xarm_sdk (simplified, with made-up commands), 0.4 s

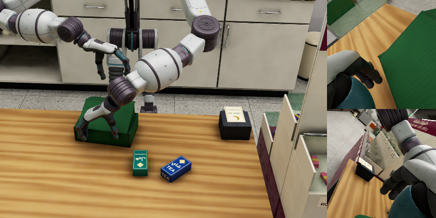R 513 -26 226, 23 30 -92, 16 92 34, 92, tips 21 2 153, 30 114 154, 6 114 155. L 737 -65 70, 1 7 -100, 9 99 7, 104, tips 22 4 153, 30 -120 155, 6 -121 154. Base. Camera 2080 186 1152, -82 0 -58, -2 100 2
right.set_servo_cartesian([512.6, -26.2, 225.6, 159.6, 9.4, 166.4])
right.set_gripper_position(654)
right.move_thumb(21.4, 2.1, 153.5)
right.move_index(29.8, 113.9, 154.4)
right.move_middle(5.8, 114.2, 154.7)
left.set_servo_cartesian([736.9, -65.3, 70.4, 175.7, 0.4, 174.6])
left.set_gripper_position(744)
left.move_thumb(21.6, 4.4, 153.2)
left.move_index(29.6, -119.6, 155.0)
left.move_middle(6.0, -120.7, 154.3)
base.move(0.0, 0.0, 0.0)

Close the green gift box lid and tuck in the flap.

right.set_servo_cartesian([521.3, -33.6, 170.3, 159.7, 9.4, 167.4])
right.set_gripper_position(658)
right.move_thumb(21.6, 2.0, 153.4)
right.move_index(29.8, 113.8, 154.3)
right.move_middle(5.8, 114.0, 154.7)
left.set_servo_cartesian([721.2, -67.8, 61.3, 175.6, 0.0, 175.9])
left.set_gripper_position(742)
left.move_thumb(21.8, 4.3, 152.9)
left.move_index(29.6, -119.7, 155.0)
left.move_middle(6.0, -120.8, 154.3)
base.move(0.1, 0.0, 0.0)
